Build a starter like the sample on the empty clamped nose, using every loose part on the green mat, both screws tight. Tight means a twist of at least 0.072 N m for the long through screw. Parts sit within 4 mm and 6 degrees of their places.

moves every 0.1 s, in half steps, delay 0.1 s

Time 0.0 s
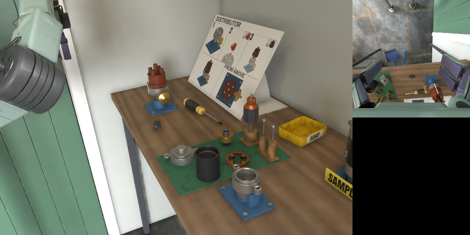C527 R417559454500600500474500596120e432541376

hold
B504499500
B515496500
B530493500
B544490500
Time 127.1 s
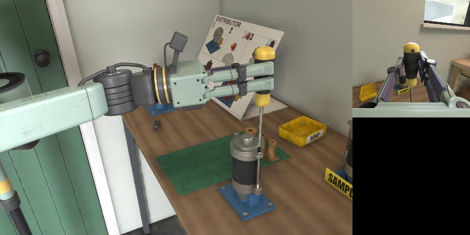C527 R531545374600494499499499400032e398546320

R500508498502482502500
R500508498502472502500
R500508500500464502500
R498508498500468502500
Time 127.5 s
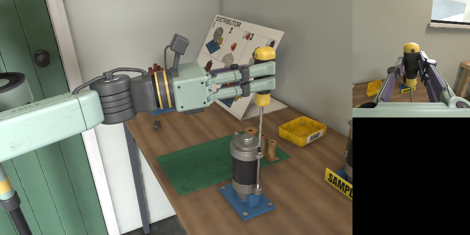C527 R531545374598494517517500401032e392552318

R498508500500474502500
hold
hold
hold
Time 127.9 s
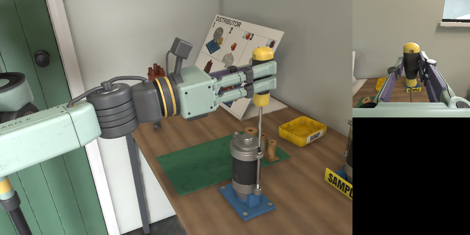C527 R531545373596493527527500404031e390555318

R502508502500506502500
R502508502500516502500
R503508503500530502500
R503508503502540502500
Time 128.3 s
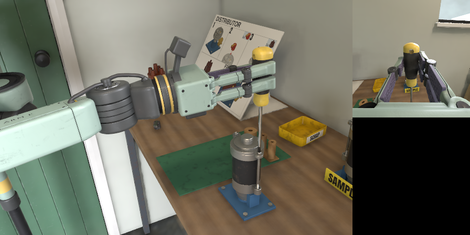C527 R531545374598494519519500402031e391553318

R502508502502538502500
R500508502502528500500
R500508498502518500500
hold
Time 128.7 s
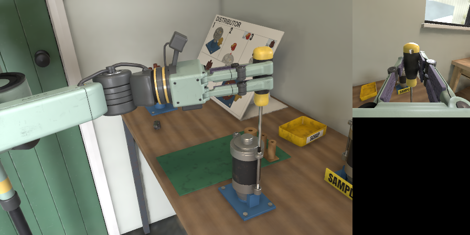C527 R531545374600494498497499400031e398545321

hold
R500506498502498502500
R500506498502490502500
R500506498502490502500
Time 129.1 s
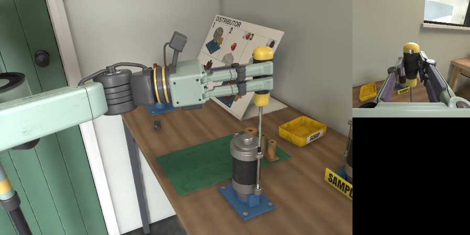C527 R531545374600494499499500400031e398546320

hold
hold
hold
R498490500500500500500
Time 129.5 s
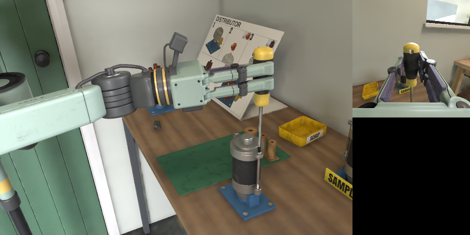C527 R531545374600494502502500400031e396547320

R495474503501498496500
R491456510501488494500
R492450519500474492500
R498466534500450492500
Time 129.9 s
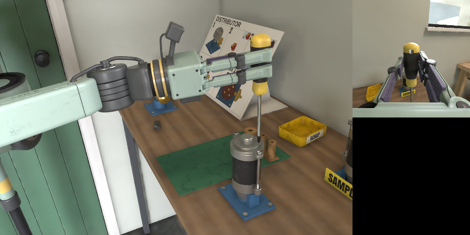C527 R530539375599491508508500400031e394546320

R501486551501430494500
R501498558501420496500
R499500559501418496500
R497500559503418497500
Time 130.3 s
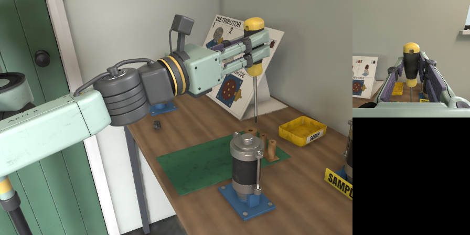C527 R530535386583488554554500416031e395556317

R497502557502422498500e602524505
R495510560495430503500
R488520563487442505500
R481532565477456509500
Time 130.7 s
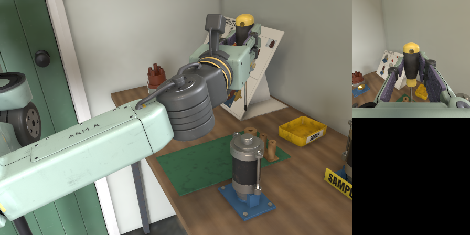C527 R528537400540491591592499460031e418560319

R479542567471464510500
R477544567467470509500e544438531
R477544567465470509500e545434537
R476542568464470504500e551450538
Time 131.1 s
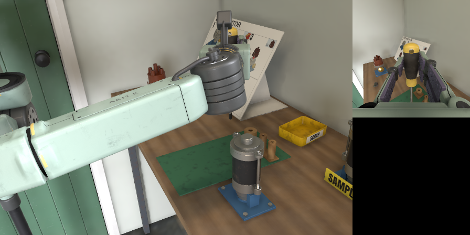C527 R523546414516514598599500484031e428548325

R476544568465468502500e561476536
R479544567465468502500e566494535
R477544565465470500500e565492539
R477542565466470496500e564492543
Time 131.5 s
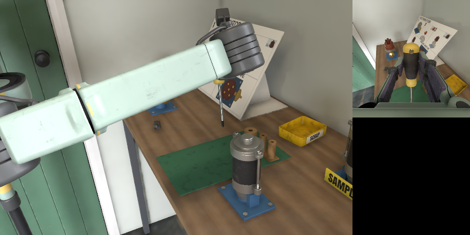C527 R519554426496536593600500504031e438545331

R477542565466470494500e566500546
R477544565466470494500e568498552
R477544565467470492500e565498556
R477542565466470488500e562496561
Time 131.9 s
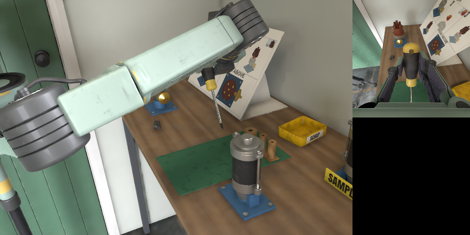C527 R514565442477560576596500529031e455545343

R477544567466468486500e559498565
R479542565469470485500e556496568
R479542565469470485500e555498574
R480544563471472483500e549502573
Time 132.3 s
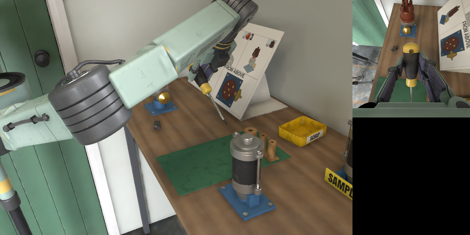C527 R509574456469579553587500550031e468544358

R481544565473474482500e545508572
R488550571475486482500e540510568
R496552573479498485500
R497556575481504485500
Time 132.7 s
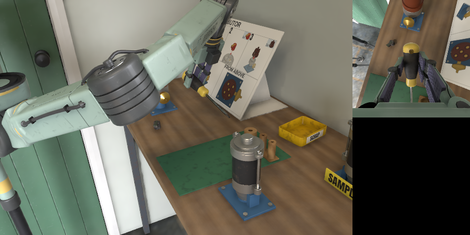C527 R506583468473589536580500560031e475546369

R497554575483506486500e526508567
R497554577483506486500e526514574
R499556578483506486500
R499554576483508486500
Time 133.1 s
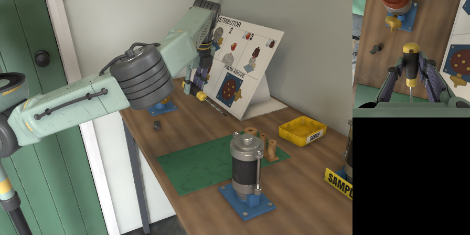C527 R506597486484596522583501556031e481547390

R498552573483506486500
R498552563484506488500
R499550549490504491500
R500548529495502495500
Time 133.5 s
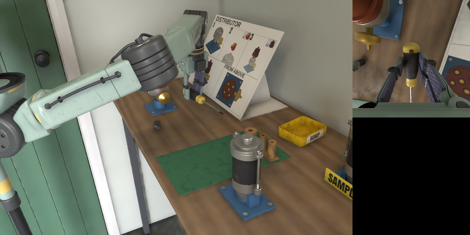C527 R505606499492599512585501553031e483547404

R502544511
R500532500
R500520498
R500510498
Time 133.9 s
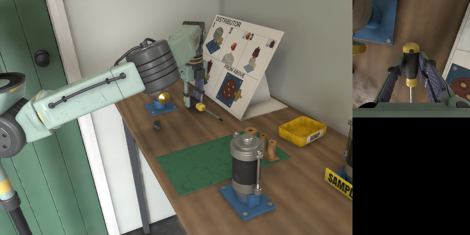C527 R506615501493599511585500553031e484550408

hold
hold
R498498500498500500500
hold
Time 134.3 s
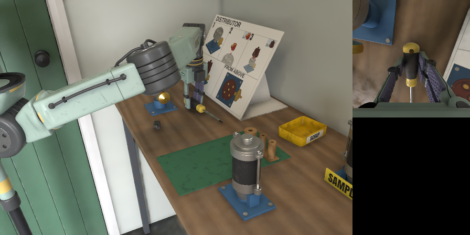C527 R506615501493599511585500553031e484550408

hold
R502500500
R502504500
R500508500
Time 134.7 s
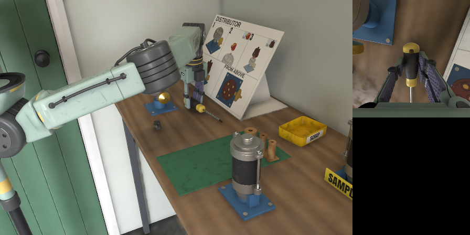C527 R506616501493599510585500553031e484551408

R498510500
R500510500
hold
hold
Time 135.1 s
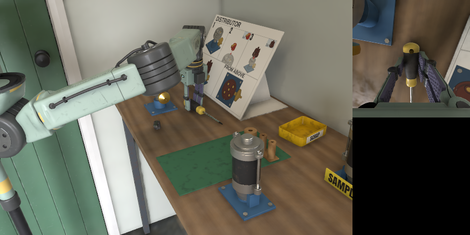C527 R505617501493599510585500553031e484551408

R500502500500500500519
hold
hold
hold
